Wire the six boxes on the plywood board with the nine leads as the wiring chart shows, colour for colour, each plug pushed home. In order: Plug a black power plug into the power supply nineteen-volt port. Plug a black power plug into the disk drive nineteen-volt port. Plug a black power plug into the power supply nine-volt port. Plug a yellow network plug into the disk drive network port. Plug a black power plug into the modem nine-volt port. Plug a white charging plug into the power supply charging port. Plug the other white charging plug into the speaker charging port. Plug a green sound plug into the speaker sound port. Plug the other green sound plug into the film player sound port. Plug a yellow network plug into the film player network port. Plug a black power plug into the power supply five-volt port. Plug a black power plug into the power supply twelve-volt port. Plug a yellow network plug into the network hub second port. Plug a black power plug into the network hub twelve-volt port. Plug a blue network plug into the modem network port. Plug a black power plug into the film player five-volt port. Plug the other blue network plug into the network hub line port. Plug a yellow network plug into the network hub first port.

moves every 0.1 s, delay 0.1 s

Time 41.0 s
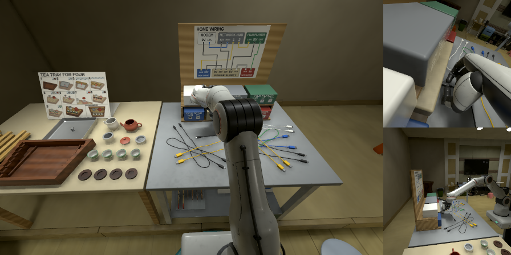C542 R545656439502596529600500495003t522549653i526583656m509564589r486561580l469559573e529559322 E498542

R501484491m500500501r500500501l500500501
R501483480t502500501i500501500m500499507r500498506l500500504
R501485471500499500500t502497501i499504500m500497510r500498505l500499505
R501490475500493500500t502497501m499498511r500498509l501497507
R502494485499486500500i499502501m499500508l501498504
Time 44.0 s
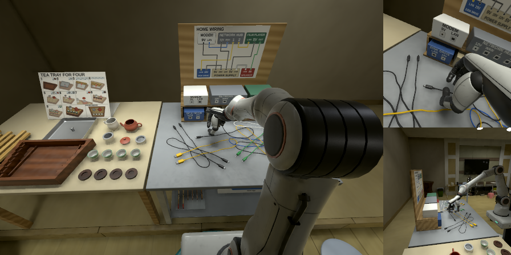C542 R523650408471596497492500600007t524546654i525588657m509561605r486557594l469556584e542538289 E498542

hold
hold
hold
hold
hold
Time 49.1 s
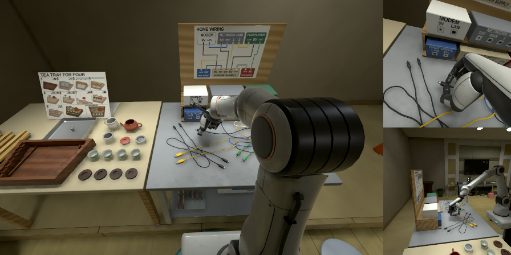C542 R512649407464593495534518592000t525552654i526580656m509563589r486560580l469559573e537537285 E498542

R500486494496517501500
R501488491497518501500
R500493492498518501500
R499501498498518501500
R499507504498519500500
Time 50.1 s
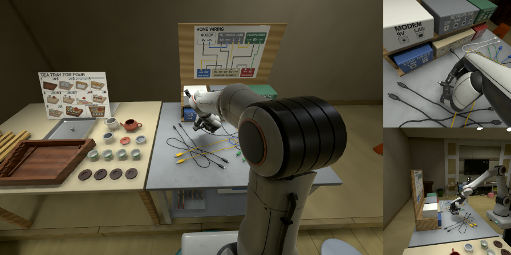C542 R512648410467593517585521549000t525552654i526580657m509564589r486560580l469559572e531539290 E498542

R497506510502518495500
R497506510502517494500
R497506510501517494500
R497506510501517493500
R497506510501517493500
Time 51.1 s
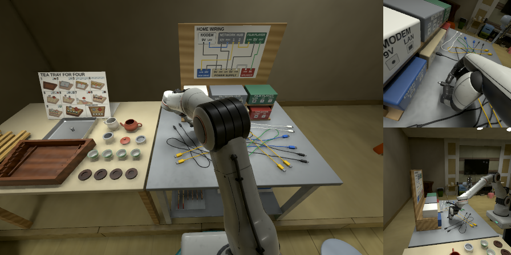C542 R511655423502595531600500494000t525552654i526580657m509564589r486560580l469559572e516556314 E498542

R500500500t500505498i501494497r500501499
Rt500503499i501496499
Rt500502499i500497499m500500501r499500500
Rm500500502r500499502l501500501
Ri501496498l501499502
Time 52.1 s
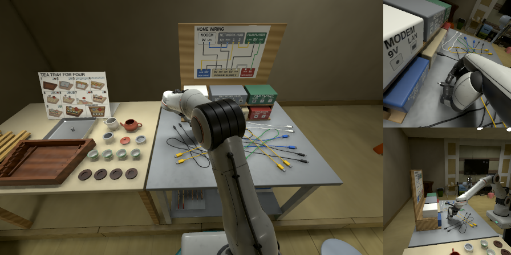C542 R511655424502595531600500494000t524551654i526581657m509564592r486560581l469558574e516556314 E498542

hold
hold
hold
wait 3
R500498506500502500500
R500498512499503500500
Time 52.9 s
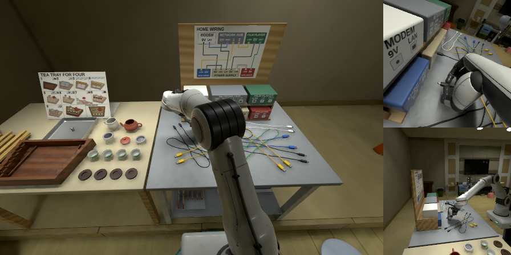C542 R511655424502595531600500494000t524551654i526581657m509564592r486560581l469558574e516556314 E498542

R500499516498504501500
R501500517499504501500t501504499
R501499514500503500500t502504498i501495497m500500499r499501499l500501499
R501499511500502500500t502505498i501494497m500500498
R501499508t502506498r500501498
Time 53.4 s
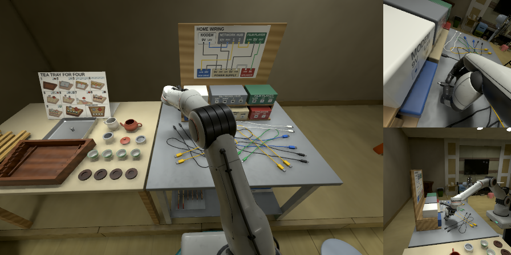C542 R511655432504596528599500487000t525552654i526580657m509564591r486560581l469559574e513566323 E498542

R501499506t501505498l501500499
R501499504t500504499i500496498m500500499
R501498503t500502499i500497498
Rm500500501r499500501l501500501
R500499500t501503499m500500502
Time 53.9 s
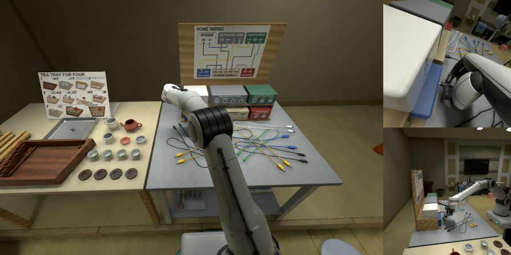C542 R511655435504596528599500487000t524552654i526580657m509564589r486561580l469559572e513567325 E498542

Rm500500503r500499502l501499502
hold
hold
hold
Rt502506498i501494498m500500499
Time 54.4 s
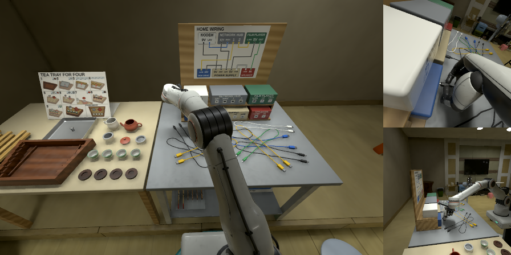C542 R510655435504596528599500487000t524551654i526581656m509564592r486560582l470558574e513568325 E498542

R501499500m500500498r499501498l500501499
R501499501l500501498
R501499502i501493497m500500498
R501499502t502508497i501492496r500501499
R500499503t502509496i502491495
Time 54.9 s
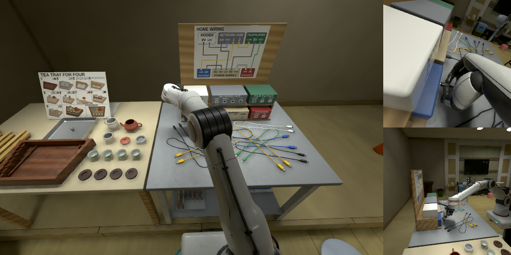C542 R510655436504596528599500487000t524552654i526580657m509564590r485561580l469559573e513568325 E498542

R500499504t503511495i502489494
R501499505t503512495i502488494r500500499
R501499505t503513494i502487493
R501499506t504513494i503487493
R501499506
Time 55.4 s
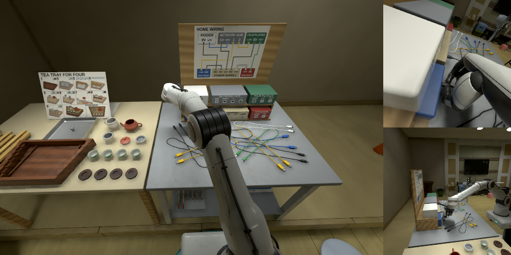C542 R510655437504596528599500486000t522553654i526580657m509563589r486561580l469559572e513569326 E498542

R501499506
R501499504
hold
hold
R501499500
R502500498t504509496i501490494
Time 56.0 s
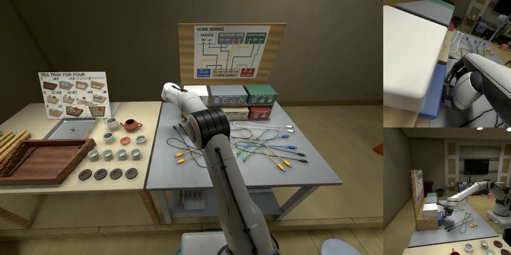C542 R510655439504596528599500486000t522553653i527580657m509563589r486561579l469559572e513571327 E498542

Rt501503499i500496499
R501499499t499500500i500501500
R501498500t499499500i500502500
Rt500498500i500502500
Rt500498500i500502500
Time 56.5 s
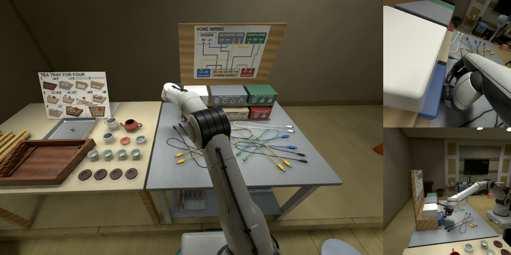C542 R510655438504596528599500487000t522551654i527582657m509563589r486561579l469559572e513570327 E498542

hold
hold
hold
hold
R501492496t501500500i500501500m500499502r500499502l500499502
R501486492i499501500m500499508r500500505l501497504
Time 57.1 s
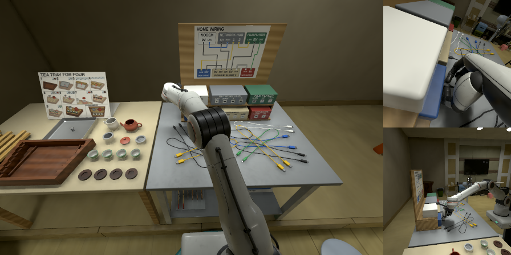C542 R510655438504596528599500487003t522550654i527584657m509563589r486561579l469559572e513570327 E498542

R501483484t502499501m500499508r500498505l501498507
R501485475t502497501i499502500m500500509r500497509l501499505
R501486465t502494501i499506500m500500508l500500503
R501487459m500500507r500499507l500500502
R498488456500499500500t500496500m500500503r500500503l500500502
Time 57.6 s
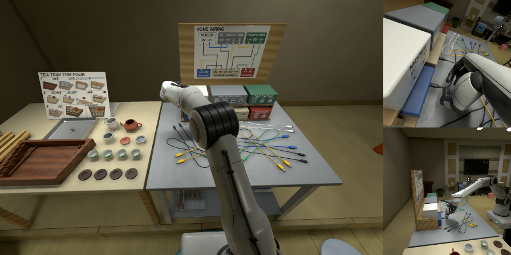C542 R510647425503596529599500487008t524545655i525588657m509562603r486557590l469556580e516556314 E498542

R491488458m500500502r500500503l501500502
R477489474l501500502
R463490493499499499500l501500502
R457495511499499499500l500500502
R458500520500499500500
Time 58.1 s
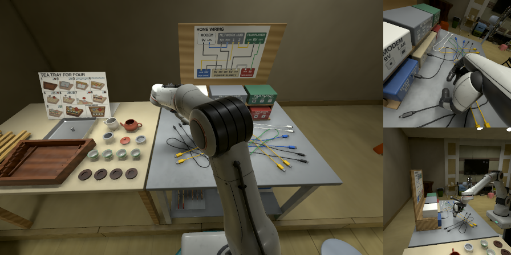C542 R501642412503595530599500489012t524543655i525591657m509562605r486557594l470556583e514551306 E498542

R461508524l500499501
R466515522501499501500l501499501
R479521514501498501500
R490521506
R497513502
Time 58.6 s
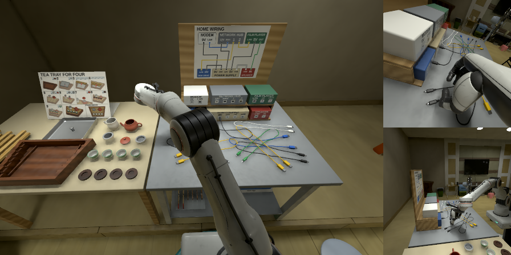C542 R482649422503595530600499491012t524543655i525591657m509562605r486557594l470555584e502566318 E498542

hold
hold
hold
R501503508
R502508515
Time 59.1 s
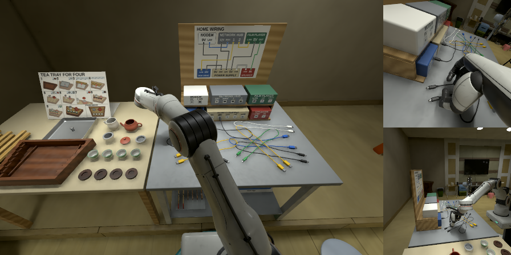C542 R481651423502595530600500491012t524543655i525591657m509562605r486557594l470555584e502567319 E498542

R503513518
R503514517
R502515513
R502514507
R501512503
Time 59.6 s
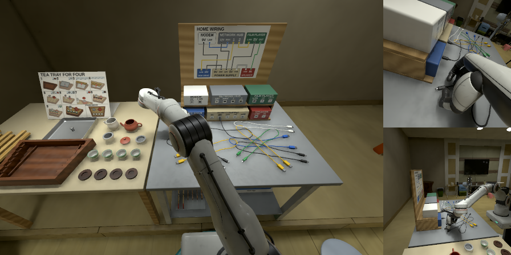C542 R482659431503595530600500491012t524543655i525591657m509562605r486557594l470555584e500576325 E498542

R501508500
R501504499
hold
hold
hold
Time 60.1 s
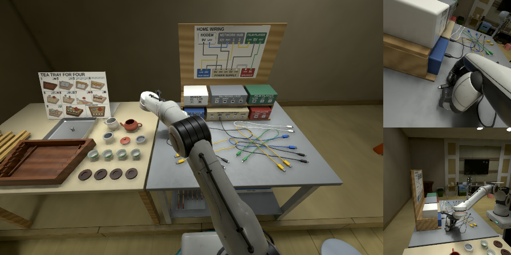C542 R482662432502595531600501491012t525543654i525591657m509562605r486557594l470555584e500577325 E498542

hold
hold
R500500499500500499500
hold
hold
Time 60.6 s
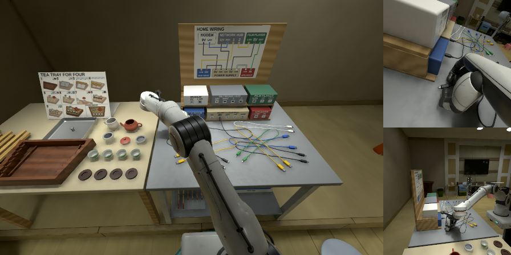C542 R482662432502595531600500491012t525543654i525591657m509562605r486557594l470555584e500577325 E498542

R502500498500499500500
R504500499500493500500t499499501
R506500500500488500500
R507500500500485500500
R506499500500484500500
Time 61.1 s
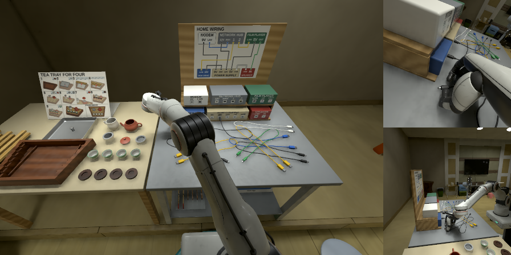C542 R483662433498595531600500504012t525542655i525591657m509562605r486557594l470555584e502572323 E498542

R506499499500484500500
R507499500500485499500
R508499500500485500500t499500500
R507499500501485500500t500503500i500497500
R504498499501490500500t500506500i500494500
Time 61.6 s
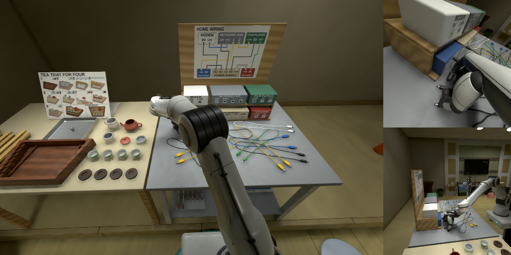C542 R486662434489595529594500535012t524543655i525590657m509562605r486557594l470555584e509560316 E498542

R502498499
Ri501494499
Rt500502499i501494499
Rt500502500i501495500
Rt500503499i500495500
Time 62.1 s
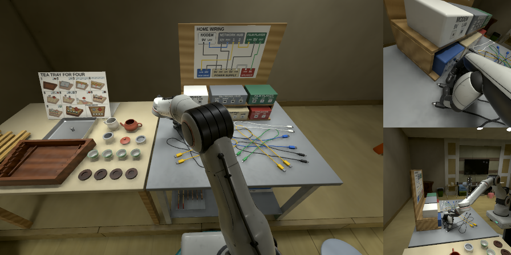C542 R487662433488595529593500538001t524549655i526581657m509562605r486557594l470555584e510559316 E498542

Rt500504500i500495500
Rt500504500i500495500
Rt500500499i500499499
Rt501502498i501497497m499500497r500500497l500501498
Rt501503498m500499495r500500496l501500496
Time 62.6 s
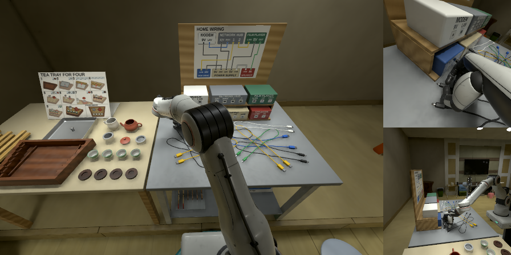C542 R487662433488595529593500538000t524550654i526578657m509562605r486557594l470556584e510559316 E498542

R501500499t501505498i501496498r500500496l501501496
Ri500495498m500500495r500500496l501501496
Rm500500495r500500496l501501496
Rr500500496
Rm500500496r500501496l500501497
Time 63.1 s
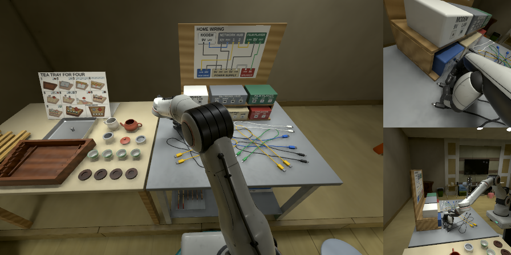C542 R487662433488595529593500538000t525550654i526578657m509561597r486557587l470557577e510559316 E498542

Rt500505498m500500496r500501496l500501497
hold
Rm500501496r499501496l500501497
hold
hold
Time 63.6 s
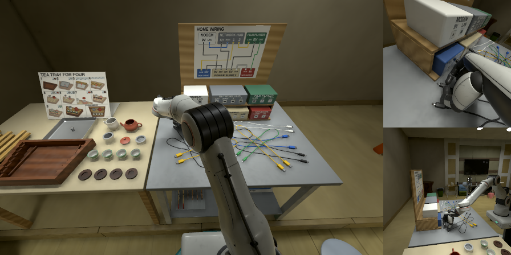C542 R487662433488595529593500538000t524550654i526578657m509562591r486558581l469559573e510559316 E498542

Ri501495498m500502498r500502499l500501499
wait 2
Rt500504499i500497499
Rt500501500i500499500
Rt500499500i500501500r500499500
Rt500498500
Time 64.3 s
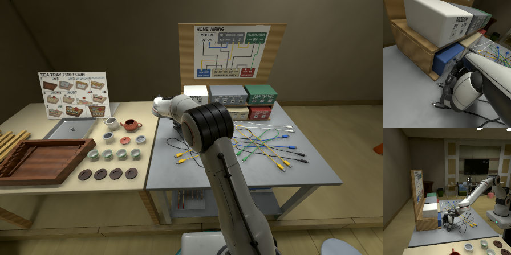C542 R487662434488595529593500538000t524550655i526578657m509564589r486560580l469560572e510559316 E498542

Rt500497500i500503500
Rt500497500i500503500
R500499500t500496500i499505500
Rt500496500i499503500
hold
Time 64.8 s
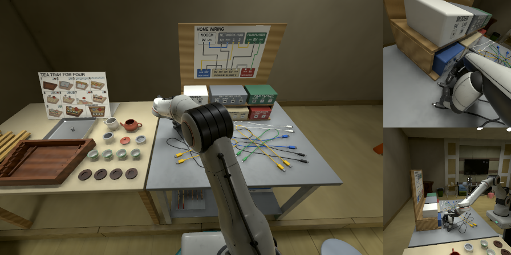C542 R486662434488595529593500538007t524545654i525583657m509564589r486559580l469560572e510560316 E498542

Rt500498500
R501499499
R501501499
R501503499
hold
R501502499t500501500
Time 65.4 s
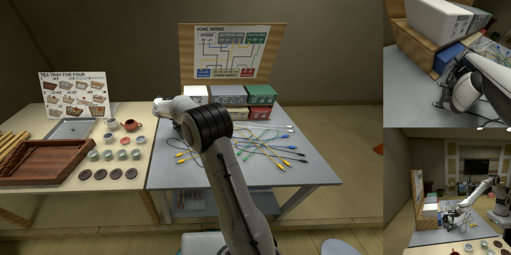C542 R486663434488595529593500538009t525544654i525583657m509564589r486559580l469560572e510560316 E498542

hold
hold
R501501499
R501500499500501499500
hold
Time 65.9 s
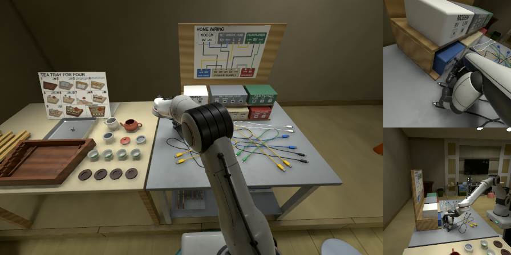C542 R486663434488595528593501538008t525544654i525583657m509564589r486559580l469560572e510560316 E498542

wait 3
R501499499
hold
Rt500506500i501495500m499497517r500498514l501496513
hold
R501500500i501495500
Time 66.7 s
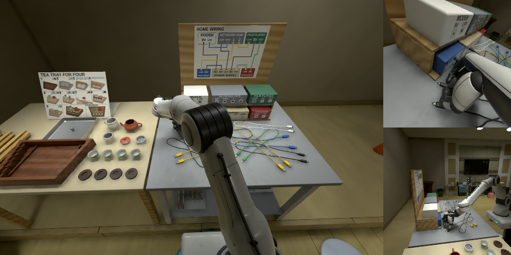C542 R486662434488595528593500537003t525547654i526581657m509561598r486557588l470556579e510560316 E498542

Rt499504501i500495500
R501500499t499500500i500499499
Rt500502499i500497498m500501498r500501498l501500498
Rt500502498m500500495r500500496l501500496
Rt500504498i500495498r500500496
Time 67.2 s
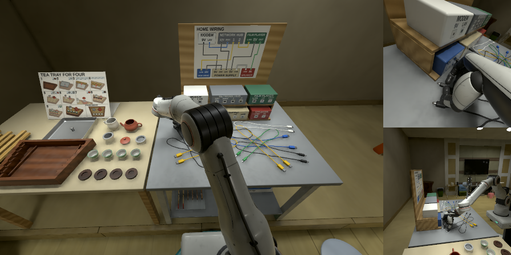C542 R486662434489595528593500537000t525550654i526579657m509562604r486557593l470556584e510560316 E498542

Ri501496498m500500495r500500496l501500496
Rm500500495r500500496l500501496
Rr500500496
R501497499m500500496r499501496l500501497
R501494498
